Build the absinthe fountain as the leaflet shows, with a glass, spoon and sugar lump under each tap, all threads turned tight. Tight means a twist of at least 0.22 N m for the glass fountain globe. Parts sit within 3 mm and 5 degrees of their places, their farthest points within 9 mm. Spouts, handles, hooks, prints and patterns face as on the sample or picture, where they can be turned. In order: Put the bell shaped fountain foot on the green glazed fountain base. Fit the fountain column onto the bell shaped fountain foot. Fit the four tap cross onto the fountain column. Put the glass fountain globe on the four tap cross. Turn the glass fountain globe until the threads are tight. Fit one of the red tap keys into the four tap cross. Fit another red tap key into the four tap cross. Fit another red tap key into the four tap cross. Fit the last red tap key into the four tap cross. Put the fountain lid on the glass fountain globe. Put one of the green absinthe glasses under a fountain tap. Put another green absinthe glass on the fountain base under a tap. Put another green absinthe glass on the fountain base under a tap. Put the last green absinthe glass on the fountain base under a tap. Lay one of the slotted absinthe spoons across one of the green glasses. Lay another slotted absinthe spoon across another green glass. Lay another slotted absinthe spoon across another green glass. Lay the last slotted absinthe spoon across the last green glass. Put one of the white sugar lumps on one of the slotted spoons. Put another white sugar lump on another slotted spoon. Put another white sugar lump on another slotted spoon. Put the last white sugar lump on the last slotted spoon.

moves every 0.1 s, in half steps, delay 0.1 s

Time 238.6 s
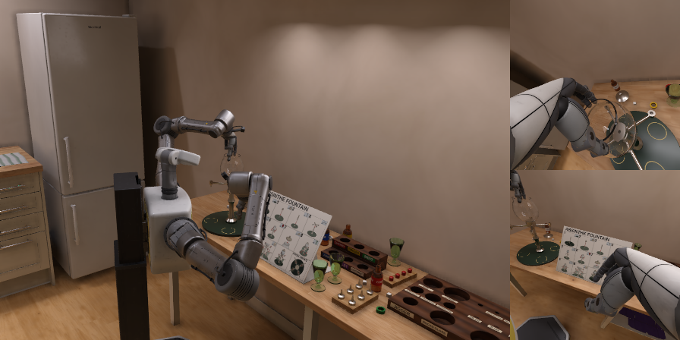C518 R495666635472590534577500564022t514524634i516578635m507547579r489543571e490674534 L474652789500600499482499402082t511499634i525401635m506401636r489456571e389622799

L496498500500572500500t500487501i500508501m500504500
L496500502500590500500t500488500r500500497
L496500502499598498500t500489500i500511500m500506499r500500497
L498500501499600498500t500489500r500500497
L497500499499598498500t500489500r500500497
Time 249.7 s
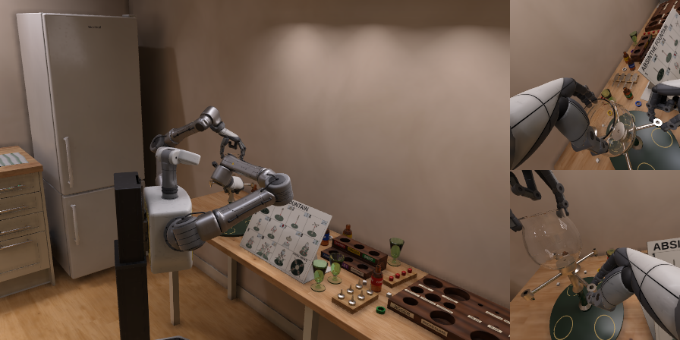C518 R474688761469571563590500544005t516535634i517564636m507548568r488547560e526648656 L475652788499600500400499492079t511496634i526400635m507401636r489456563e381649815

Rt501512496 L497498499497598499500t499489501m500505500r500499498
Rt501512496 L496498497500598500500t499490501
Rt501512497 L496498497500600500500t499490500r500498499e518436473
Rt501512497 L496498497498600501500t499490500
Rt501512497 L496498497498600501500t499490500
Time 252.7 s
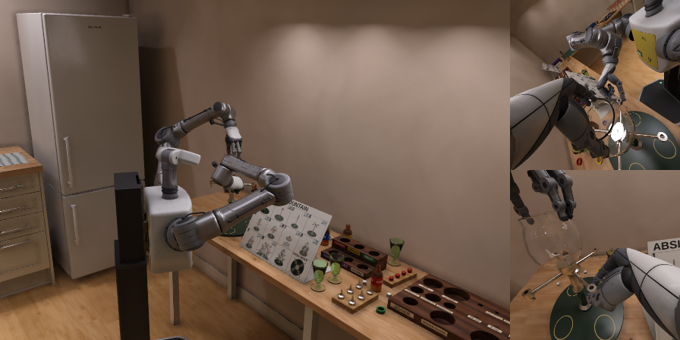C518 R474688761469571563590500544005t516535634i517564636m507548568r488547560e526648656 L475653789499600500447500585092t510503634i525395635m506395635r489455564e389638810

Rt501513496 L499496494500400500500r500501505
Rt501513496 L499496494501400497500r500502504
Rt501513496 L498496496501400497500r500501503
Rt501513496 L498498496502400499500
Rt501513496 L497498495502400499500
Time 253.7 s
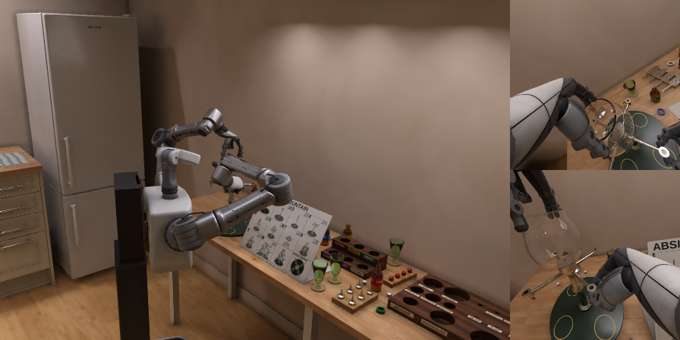C518 R474688761469571563590500544005t516534634i517564636m507548568r488547560e526648656 L475653788500600498441499419092t510503634i525395635m506395635r489456571e387635809

Rt501513496 L498496496503412501500
Rt501513496 L498496496501430502500i500501500m501501500e527428447
Rt501513496 L498498496501456502500t501497500i500504500m501504500e511444454
Rt501513496 L496496497503480501500t501493500i500505500m500505500
Rt501513496 L497498499503498501500t501496500i500505500m500505500e498488487
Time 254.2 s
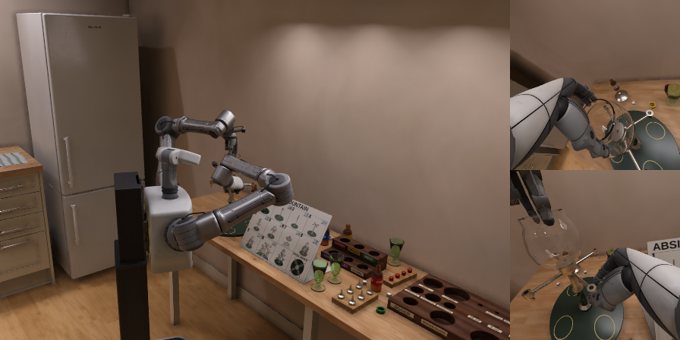C518 R474688760469571563590500544005t516535634i517564636m507548568r488547560e526647656 L475653788500600499491499400088t510501634i525398635m507397635r489456571e392621799

Rt501512496 L497498499500506500500t501496500i500505500m500505500e492494493
Rt501512496 L498496496500520500500t500498500i500501500m500501500e483504502
Rt501512496 L498498496500540500500t500494500i500501500m500502500r500500499
Rt501513497 L498498496500564500500t500489501i500504501m500504500r500500497
Rt501512497 L496498497500584500500t500487501i500506501m500506500
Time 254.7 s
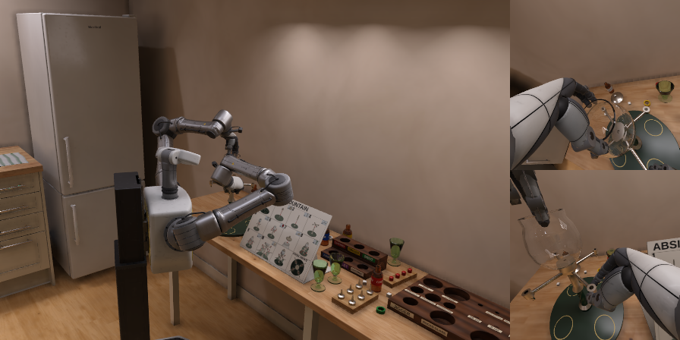C518 R474688761469571563590500544005t516534634i517564636m507548568r488547560e526648657 L475653788500600499470499405080t511498634i525401635m507401635r489456571e389622799

Rt501513497 L496498497501594497500t500486500i500509500m500507499r500500497
Rt501513496 L497498499501598497500t500486500r500500497
Rt501513496 L497498499500588500500t500487500r500500497
Rt501513496 L497498499499572498500t500486501r500500497
Rt501513496 L498498496499544498500t500487500m501505500r500499497
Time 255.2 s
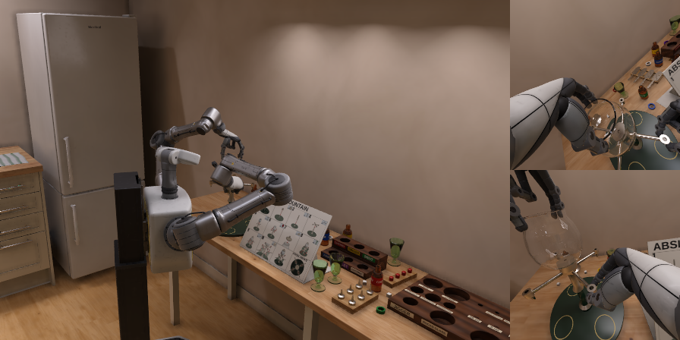C518 R473688761469571563590500544006t516534634i517563635m507548568r488547560e526647656 L475653789499600500410499457077t511496634i525402635m506403635r489456566e382643812

Rt501514496 L499496494499520498500t500488500r500499497
Rt501513496 L500496491500506500500t499488500r500499497
Rt501514496 Lt499488500
Lt499487500m502506500r500499498
L499498494500502500500t500475498i500513500m501511499r500499500
L499498494500504500500t501463496i499519500m501517498
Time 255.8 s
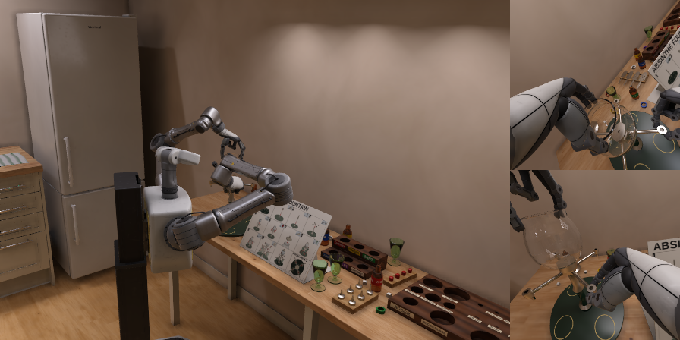C518 R473688761469571563590500544006t516534634i517563635m507548568r488547560e527648656 L475653789500600499405500469077t511496634i525402635m506403635r489455561e381647814

L499496494500512500500t501463496i499520500r500499500
L499496494500522500500t501462494i499522499m502519497
L499498494500528500500t501462494
L499496494500530500500t501462494
L499496494500524500500t500462494
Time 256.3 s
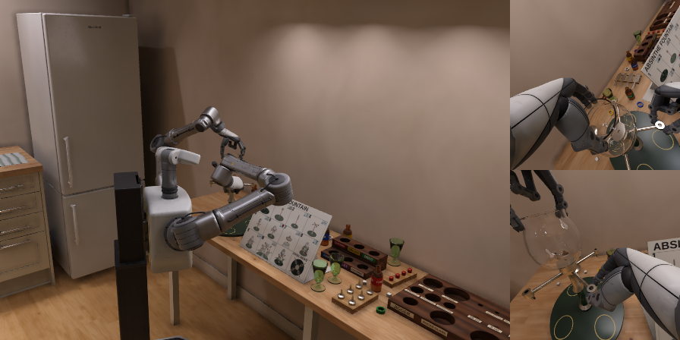C518 R473688761469571563590500544006t516534634i517563635m507548568r488547560e527648656 L475653789500600500401500484076t511495634i525403635m506404635r489453561e381650815

Lt500462494i499521499
Lt500462494
Lt500462495
Lt500462495
L498496492500510500500t500462494
L498496492500518500500t499462494
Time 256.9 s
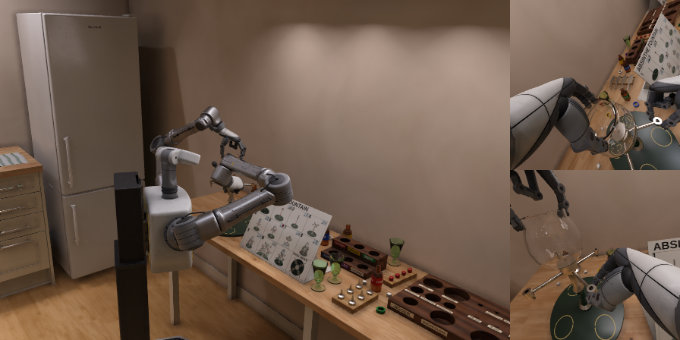C518 R473688761469571563590500544006t516534634i517563635m507548568r488547560e526648656 L475653789500600500400500490076t511495634i525403635m506404635r489453561e381650815

L496496493498524501500t499462494
L496496493500524500500t499462494
L498496492501518502500t499462495
Lt499462495
L498496492500506500500t498462494
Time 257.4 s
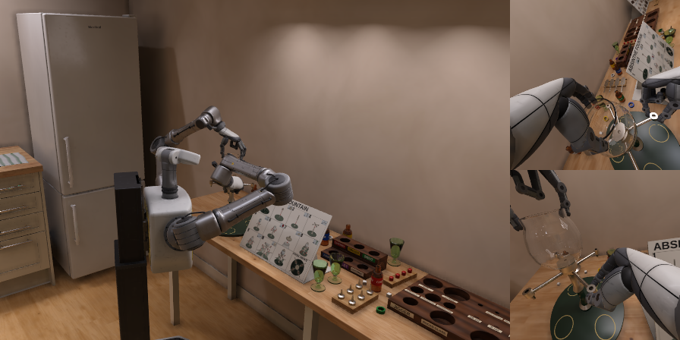C518 R473688761469571563590500544006t516533635i517563635m507548568r488547560e526647656 L475653789500600500400500505076t511495634i525403635m505404635r489453561e381651815

Lt498462494
Lt498462494
L496496493500512500500t498462494
L496496493500524500500t498462494
L498496492501532502500t497462494
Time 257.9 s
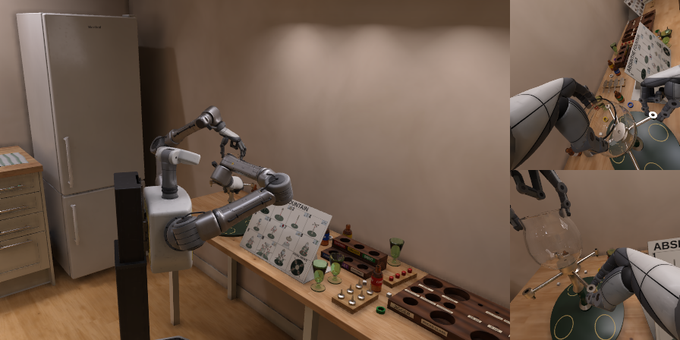C518 R473688761469571563590500544006t516533635i517563635m507548568r488547560e526647656 L475653789501600500400501508076t511495634i525403635m505404635r489453561e381651816

L496496493501534502500t497462494
L496496493500526500500t497462494
Lt497462494
Ri501491497 Lt496462494
Lt496462494m503519497
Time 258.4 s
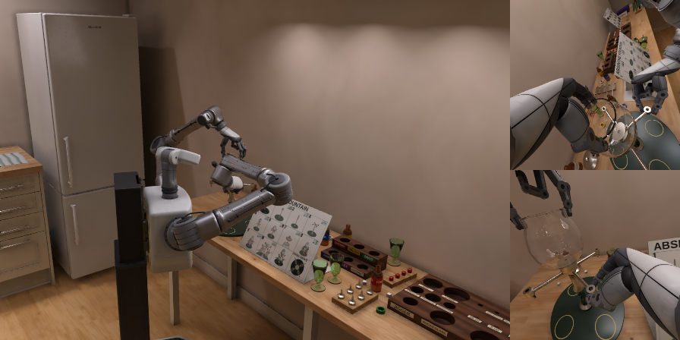C518 R473688761469571563590500544006t516532635i517562635m507548568r488547560e526647656 L475653789501600500404501527076t511495634i524402635m505404635r489453561e381651816

Rt503517495 Lt496463494
R505496496500498500500t504523492i503484493 L496496493498504501500t495467496i500519500m503516498
R509496496500494500500t504524492i503483493 L496496493498498501500t494470497i500518500m503515499
R513496494502492499500t504525491 L496496493501498502500t493472497i500516500m503514498
R513496494502490499500t504523492 Lt493474497m503514498
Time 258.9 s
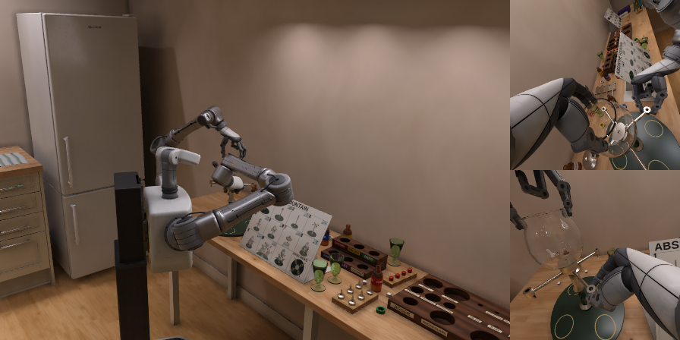C518 R474688761467571562589500546006t516533635i517561635m507548568r488547560e527648655 L475653789501600499403501525076t511495634i525402635m506403635r489453561e381651816

R509496496t504524492 Lt493475498i500516500
Rt504523492 Lt493475498i500515500m503513499
R502496495500502500500 Lt492476498
R499496494500504500500 Lt492476498m503512499
R497496495500504500500 Lt492476498i500514500
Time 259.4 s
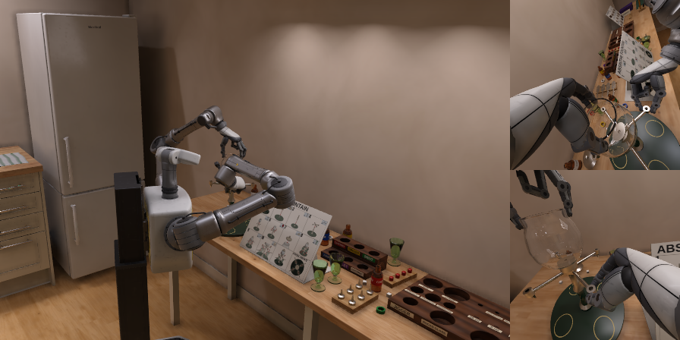C518 R475688761465571561587500549006t516533635i517561635m507548568r488547560e528649653 L475653789500600499403501524076t511495634i525402635m506403635r489453561e381651816

Lt492476498
Lt492476498
Lt492476498
Lt492476498
Lt492477498
Lt491477498
R497496495502502499500 Lt491477498
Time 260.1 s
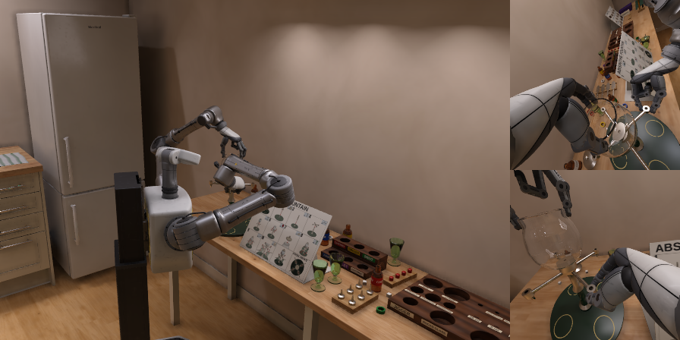C518 R475688761466571562588500548005t516534634i517562635m507548568r488547560e528649654 L475653789501600500403501524076t511496633i526403635m507403635r489453561e381651816

R494496496502504499500 Lt491477498
R491496495500506500500t504524492 Lt491476498
R489496496500508500500 Lt491476498
R489496496 Lt491476498
Lt491476498
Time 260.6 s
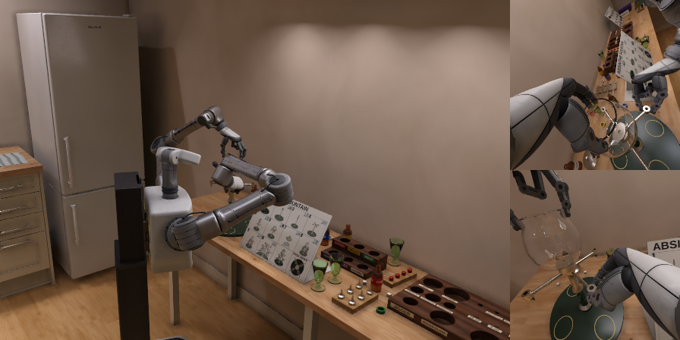C518 R474688761469571563590500543005t516535634i517563635m507548568r488547560e526647656 L475653789500600500403501525076t511496633i526403635m507403635r489453561e381651816

R498496496500498500500t504521492i504481492 Lt491476498
R503496496500494500500 Lt491476498i498513500m501511499
R505496496502494499500 Lt492476498
R503496496 Lt492476498
R500496496500498500500 Lt492476498
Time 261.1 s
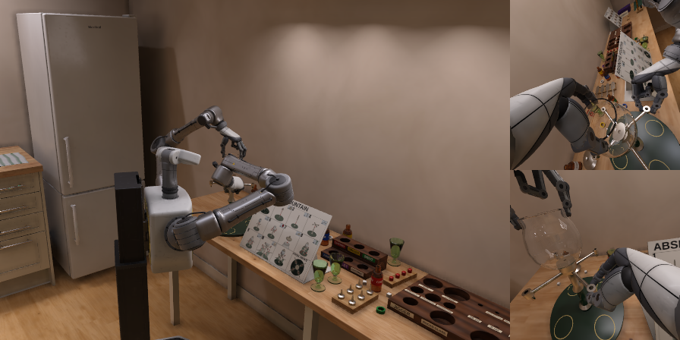C518 R474688761468571563589500545005t516534634i519563635m507548568r488547560e527648656 L475653789500600499403501526076t511496633i526403635m507403635r489453561e381651816

Lt492476498
Lt492476498
R498496496 Lt492476498
Rt504520493i501483493 Lt494479499i499512500m501510499
Rt502509498i500492498 Lt496491500i500505500m501505500
Rt500499500i501500500 Lt500501500i500499500m501500500
R498496496i501501500 Lm500499500
hold
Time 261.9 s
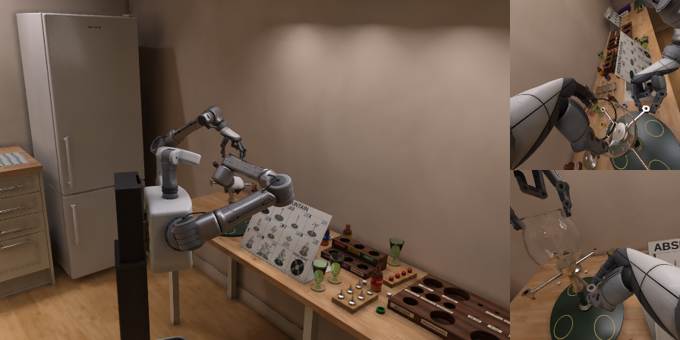C518 R474688761468571563589500546007t516533634i519565636m507548568r488547560e527648655 L475653789500600499403501526079t511497633i526401635m507402635r489453561e381651816

Rt500500499i500501500 Lt500501500i500499500m501500500
Rt500499500i500501500 Lt500502500i500498500m501499500
Rt499495500i500506500m500500502r500499502 Lt499506500i500495500m501495500r500501502
Rt499492500i499509500m500499506r500498505 Lt499507500i500492500m500491500r500502505
Rt499494500i498508500m500499506r500499506 Lt499507500m500490500r500501506
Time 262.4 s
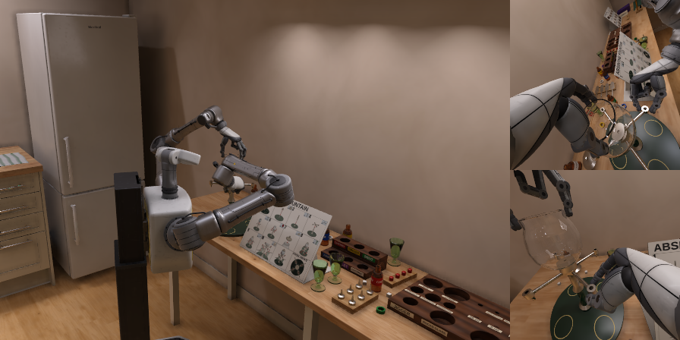C518 R474688760468571563589500546011t515531634i519567636m507548568r488547561e527648655 L475652788500600500403500526086t510500633i526398635m507398635r489454561e381651816

Rt500498500m499500507r501499506 Li500496500m499496500r500501506
Ri498501500m499500506r501499505 Lt500501500r500501505
Rm500500505r500498504 Lr500501504
Ri499500500r500499503
Rm500500502
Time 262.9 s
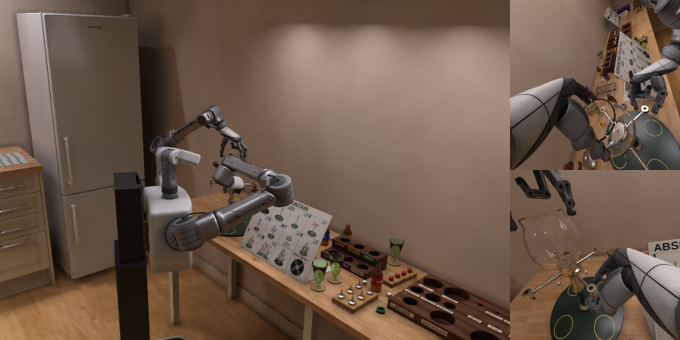C518 R474688760468571563589500546019t515526634i516576636m507547578r489544570e527648655 L475653788500600499403500526099t509507633i526391635m507391636r489456570e381651816

hold
hold
R504498498500494500500t500502500i500497500 L498500496t501497500i500503500m500502500
R510498497502490499500t501504500i500494500 L500500496t501494500i500506500m500504500
R510498497502492499500t501504500i500494500 Lt501494500m500504500
Rt500504500i500494500 Lt501494500i500505500m500505500
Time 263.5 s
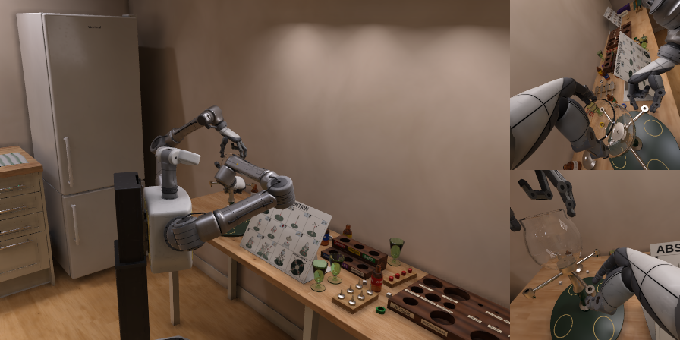C518 R475688760465571561587499550015t515528634i516572636m507547580r489543571e528649653 L475653788500600499403500526091t510502634i526396635m507394636r489456571e381651816

Rt500499500i501494500 Lt501494500i500506500m500505500
Ri501494500 Lt501494500i500506500m500505500
Ri501494500 Lt500499500i500505500m500505500
Ri500494500 Li500501500m500505500
Ri500494500 Lt501491501i499504501m500502500
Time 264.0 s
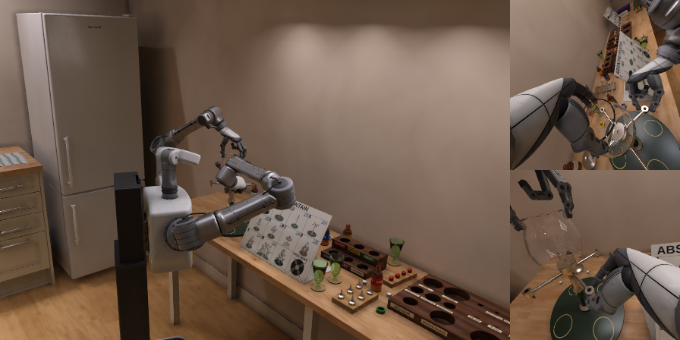C518 R476688761465571561586499551011t515527634i517563636m507547580r489543571e529650653 L475653788500600499403500526080t511498633i526402635m506400636r489456571e381651816

Ri501494500 Lt502476500i499510501m500508500r500500498
Rt501506499i501494498 L496498497500504500500t503463496i499517500m500514498r500500497
R498498496t502519495i503483492m500500497r500500498 L498498496500516500500t503460494i499520499m500517497r500500497
Rt503527492i505475488r500500497 L500498496500528500500t503461494r500500497
Rt502526492i504478489m500500496r500500497 L500498496499532498500t502461494m501517498r500500497
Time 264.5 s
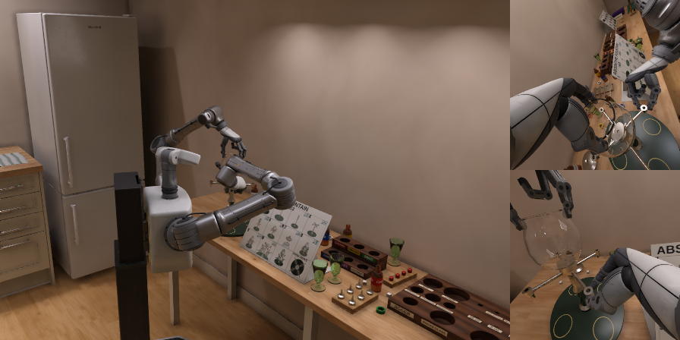C518 R475688760464571561586500551006t515529634i518555634m507547579r489544570e529650653 L475653788500600499405500533077t511495634i525402636m506401635r489456568e381650815

Rt503529491i504480490m500500497r500500497 L499498498499532498500t502461494r500500497
Rt503533488i504480489m500500497r500500497 L499498498500522500500t502461494r500500497
Rt503528489i503483490m500500497r500500497 Lt502461494r500499497
Rt503529488m500500497r500501497 L500498496t502461494r500499497
Rt503530487i504482489m500500497r500501497 Lt501461494
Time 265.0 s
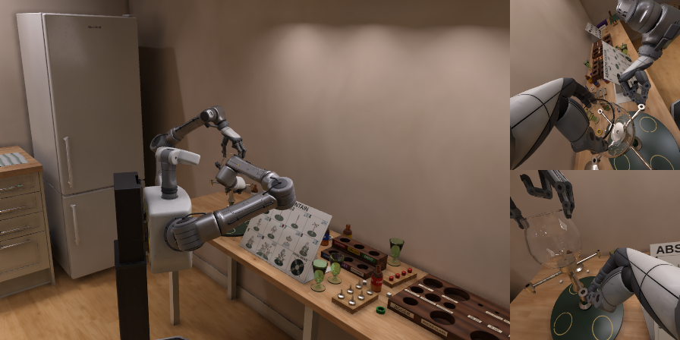C518 R475688760464571561586500551000t516534633i520544630m507547573r489544565e529650652 L475653789500600499411500546077t511495634i524402635m505401635r489455563e382649815

Rt503529487i503483489 Lt501461494r500499498
Rt502520493i501496497m500500501r500499501 Lt501461494
Rt500503499i498518504m500500506r500499506 Lt501461494r499499499
Rt498491501i496531505m500499508r500499506 Lt501461494
Rt498489501i497526505m500500507r500500506 Lt500461494r500499500
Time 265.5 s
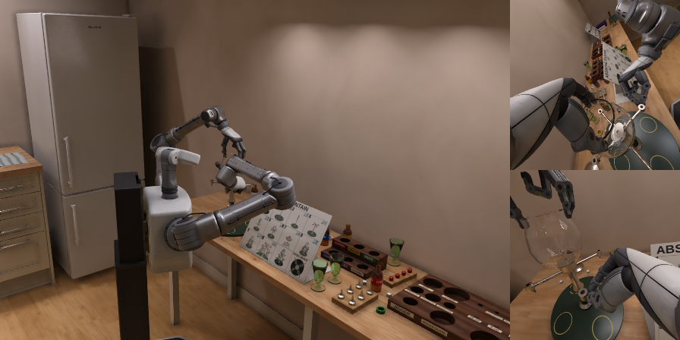C518 R475688760464571561586500551000t516534633i520553632m507547575r489543567e529650652 L475653789500600499412500547077t511495634i524402635m506401635r489454560e382648815

Rt498490501i497516502m500500502 Lt500461494
Ri499506500m500501501 Lt500461494
Rt500499500 Lt500461494
Rt500502500 Lt500461494
Lt500461494
R496498495 Lt500461494
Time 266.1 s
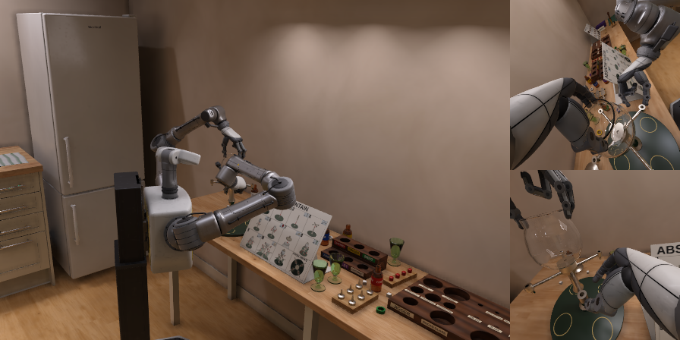C518 R476688761465571561586499551022t514523634i517576635m507547580r489543571e529650652 L475653789500600499412500548077t511495634i525402635m506401635r489453560e382648815

R489498492 Lt500461494
R482498491 Lt500461494
R481500498 Lt499461494
R483500506 Lt499461494i500520499
R487500509 Lt499461494
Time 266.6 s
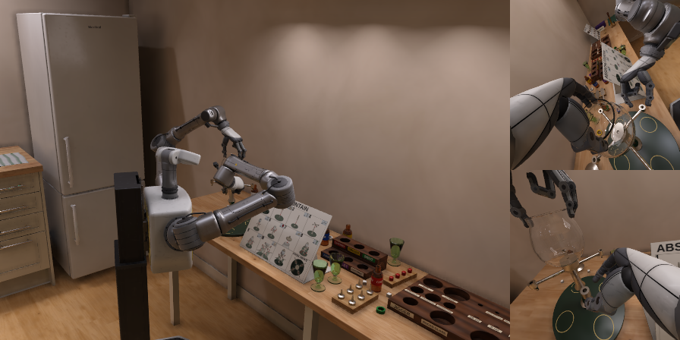C518 R473688760465571561586499551021t514525635i517576635m507547580r489543571e528649654 L475653788500600499412500548077t511495634i525402635m507401635r489453560e382648815

R489500510 Lt499461494
Lt499461494
Lt499461494
Rt500502500 Lt499461494m499517498
Rt501505500i500497500 Lt499461494
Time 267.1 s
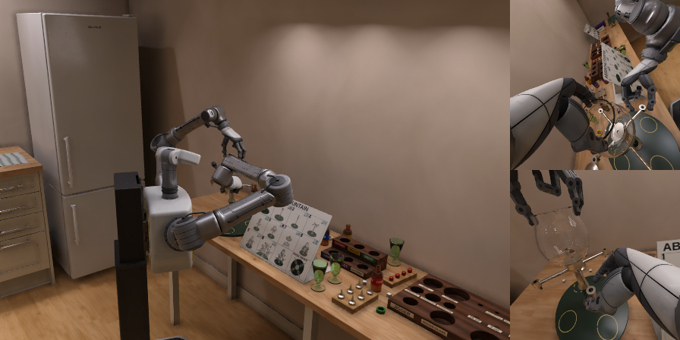C518 R471688762465571561586499551020t514525635i517576635m507547580r489543571e527649657 L475653788500600499412500548077t511495634i526402635m507401635r489453560e382648814

Rt501506500i500496500 Lt499461494
Rt500501500i499496500 Lt499461494
Ri499495500 Lt499461494
Ri500495500 Lt499461494
Ri500495500 Lt499461494
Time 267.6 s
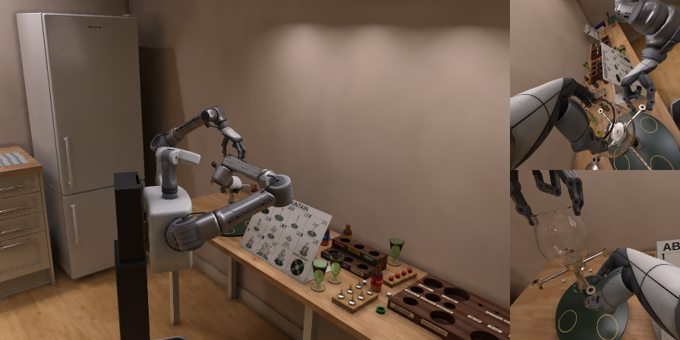C518 R471688762465571561586499551016t515527635i516571636m507547580r489543571e527649657 L475653788500600499412500548077t511495634i526402635m506401635r489453560e382648814

Ri500495500 Lt499461494
Ri500495500 Lt499461494
Ri501494500 Lt499461494
Ri501494500 Lt498461494
Ri501494500 Lt498461494
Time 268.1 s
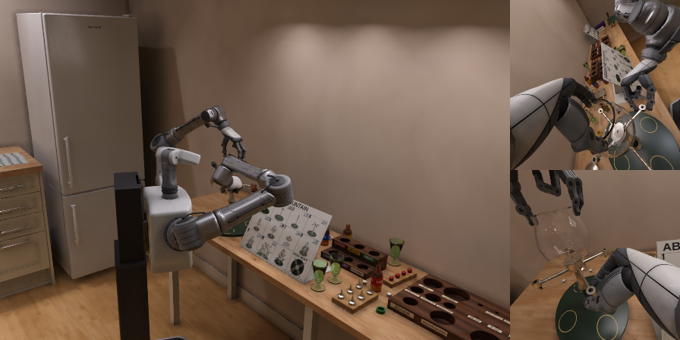C518 R471688762465571561586499551012t515527635i517563636m507547580r489543571e527649657 L475653788500600499412500548077t511495634i526402635m506401635r489453560e382648814

Ri500494500 Lt498461494
Rt501511498i501493497 Lt498461494
Rt502523494i503483492m500500497r500500497 Lt498461494
Rt504533488i506473485 Lt498461494i500519500
Rt504534487i506472485m500500496r500500497 Lt498461494
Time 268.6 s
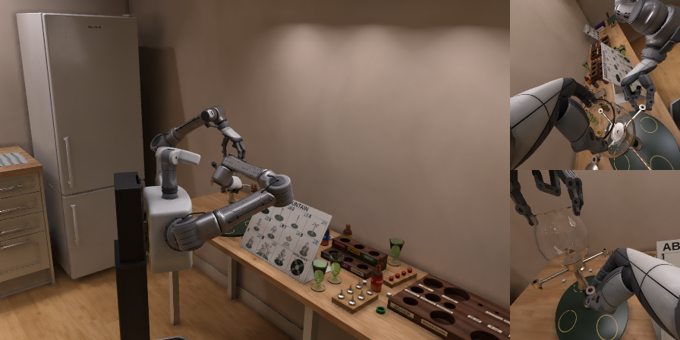C518 R471688762465571561586500551008t515529634i518558635m507547578r489544570e527649657 L475653788500600499412500548077t511495634i526402635m506401635r489453560e382648814

Rt504537486i506469483m500500497r500500497 Lt498461494
Rt504536486m500500497r500500497 Lt498462494
Rt504536486m500500497r500500497 Lt498462494
R499498498500500500500t504536486m500500497r500501497 Lt498461494
Rt504536486m500500497r500501497 Lt498461494
R502498499500498500500t504536486m500500497r500501497 L498498496500504500500t498462494
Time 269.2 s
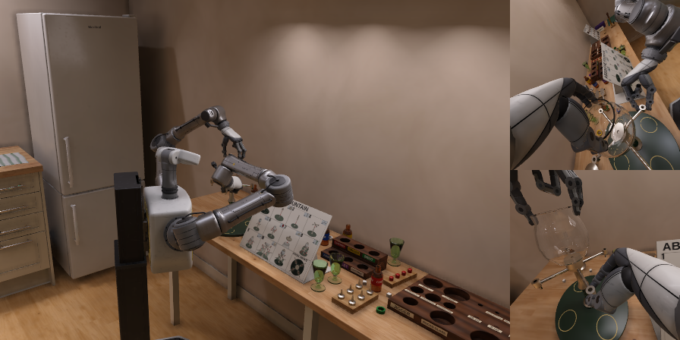C518 R471688762464571561586500551007t515530634i518558635m507548572r489544564e527649657 L475653788500600499412500548077t511495634i526402636m507401635r489453560e382648815

R505496497500494500500t504536486m500500497 L498498496500510500500t498462494
R510496497500492500500t504536486m500500497r500501498 L498498496502514499500t498462494
R513498498502490499500t504536485i506470483m500501498 L498498496501518497500t498462494
R514498497502490499500t504536485r500502499 L498498496499520498500t498462494i500521499
R515496499500492500500t504537485i505474485m500501499 L498498496500522500500t497462494
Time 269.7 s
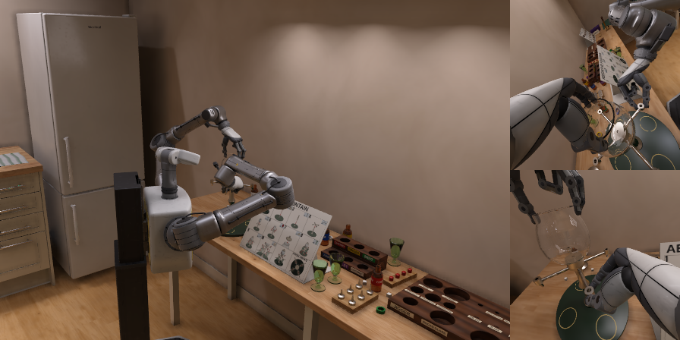C518 R472688762461571558583500556006t515529634i518555634m507548568r489546561e529651654 L475653788500600500416500554077t511494634i525401636m505401635r489453560e382647814

R508496503501494502500t504534486i505478487 L498498496500518500500t497462494i501520499m502517498
Rt503532487i503483490 Lt497461494m502515499
Rt503528489i503487493 Lt497461494
R500498500502500499500t500499501i498513506m500498513r500496511 Lt497461494
Rt500506500i498510504 Lt497461494m502516498
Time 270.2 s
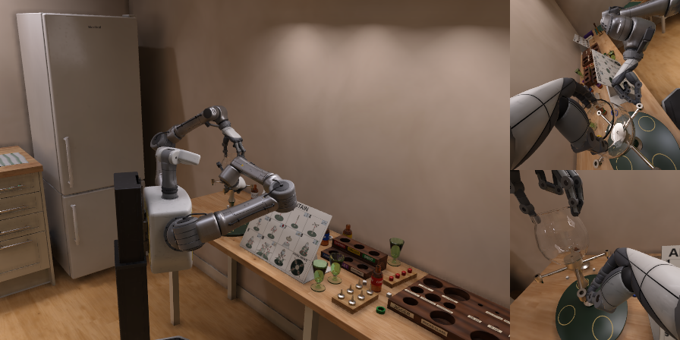C518 R474688761458571556580500560000t516535633i520544630m507549567r489547560e530653652 L475653789500600500420500561077t511495634i525402635m505402636r489453560e382646814

Rt501508499i499506502m500499508r500498507 Lt496461494
Rt501509498m500501500r500501500 Lt496461494
Rt501509498m500500498r500501498 Lt496461494
R498498496500500500500t501508498m500500498 L498498496500500500500t496461494
Rt501508498 Lt496461494
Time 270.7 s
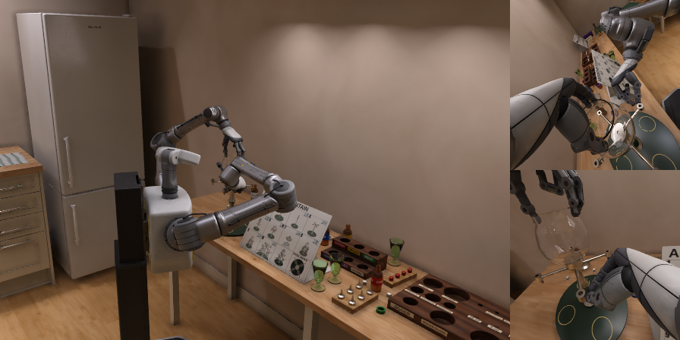C518 R474688762458571557580500560000t516535634i519551633m507547578r489544569e530653651 L475653789500600500421500561077t511495634i526402635m506402635r489453560e382645813

Rt501507498i500499500 Lt496461494
Rt500506498i500497499m500500499r500500499 Lt496461494
Rt500507498i501496499 Lt496461494
Rt500505499i500497499m500500497r500500497 Lt496461494
R500484496t499497501i499505502m500500503r500499503 Lt496461494
R501470493t500501501i499502502m500500505r500499505 Lt496461494
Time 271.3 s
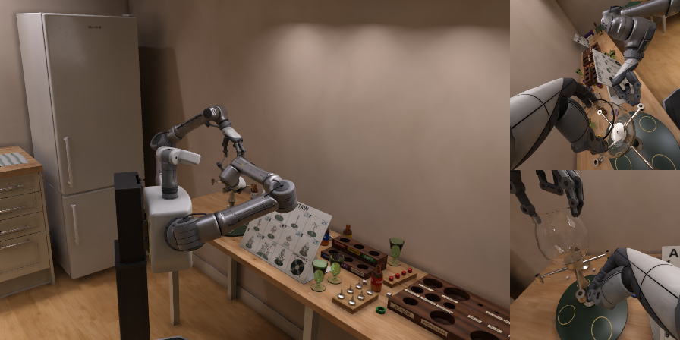C518 R474688761458571556580500560000t517540633i519553634m507547575r489544567e530653651 L475653789500600500420500560077t511495634i527403635m507402635r489453560e382646814

R501474493t501503501e502506499 Lt496461494
Rt501504500i500499500e508536507 Lt496461494
Rt500502500i500501500e509550513 Lt496461494
R496494500502506499500t499497500i499507500 Lt496461494
R495486503502514499500t499494500i498512501e488480517 Lt496461494
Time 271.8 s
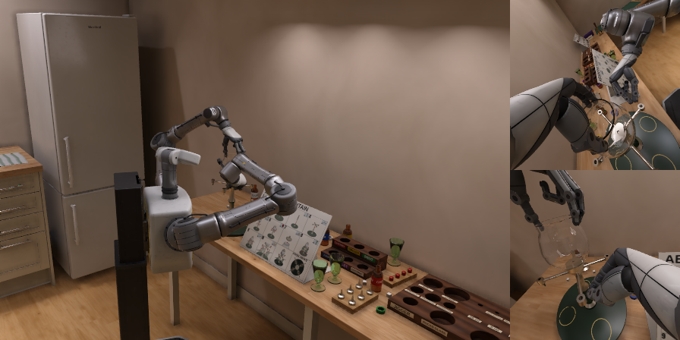C518 R474684761458571556580500560000t517541635i518556636m507547580r489543572e531657652 L475653789500600500420500560077t511495634i527403635m507402635r489453560e382646813

R489488505500524500500t499491500i499512500e477462529 Lt497461494i499518500
R487494509500532500500t498490500i499511500 Lt497461494
R486496512500538500500t499491500i500508500 Lt497461494
R486498513500540500500i500506500 Lt497461494
R485500514500540500500 Lt497461494
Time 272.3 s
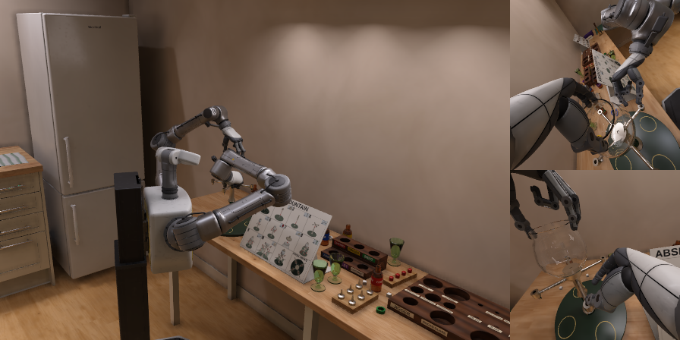C518 R473682764472571565592500539014t515530635i516572636m507547580r489543572e525649661 L475653789500600500420500560077t511495634i527402635m507401635r489453560e382646813

R485500514499538498500 Lt497461494i498519499
R484498512499538498500e440464559 Lt497461494
R486498512500538500500e434454552 Lt497461494
R488504512502530499500e442460540 Lt497461494
R491510509501520497500e454474529 Lt497461494
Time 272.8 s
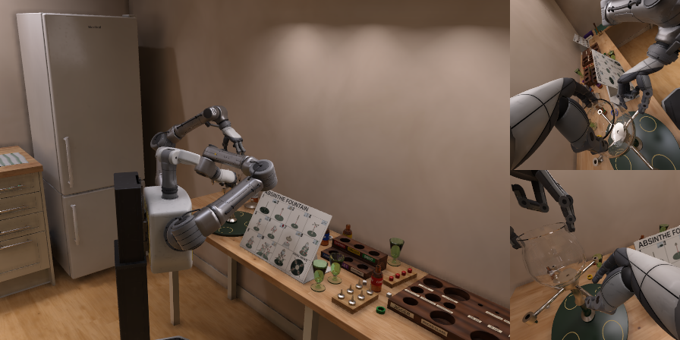C518 R470682769499571571600500501018t515527634i517575636m507547580r489543572e506636678 L475653789500600500421500561077t511495634i527402635m507401635r489453560e382645813

R496516506500512500500e477498522 Lt497462494
R498520505e495520518 Lt497461494
R500522504e505532515 Lt497461494
R499520503e507534514 Lt498461494
R498512501e505524511 Lt498461494
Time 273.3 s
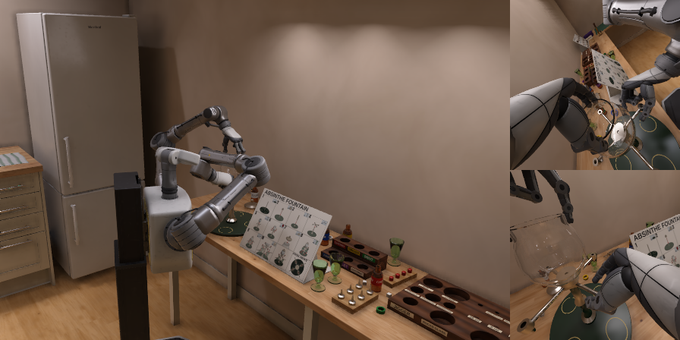C518 R470687771504571571600500494018t515527634i517575636m507547580r489543572e504640682 L475653789500600500421500561077t511495634i527402635m508402635r489453560e382645813

Lt498461494
Lt498461494
Rt500502500i499499500 Lt498461494
Rt501506500i500495500 Lt498461494m499517498
Rt501506500i500494500 Lt498461494
R499500498t501505500i500494500 Lt498461494
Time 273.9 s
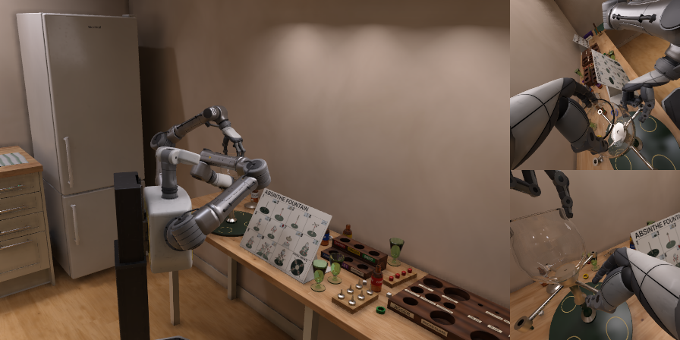C518 R470689771504571571600500494013t515531635i516572636m507547580r489543571e505641683 L475653789500600500421500561077t511495634i527403635m507402635r489453560e382645813

Rt501505500i500494500 Lt498461494
Rt501505500i501494500 Lt498461494
Rt501505500i501493500 Lt498461494
Rt501505500i501494500 Lt498461494
Rt500500499i500494500 Lt498461494
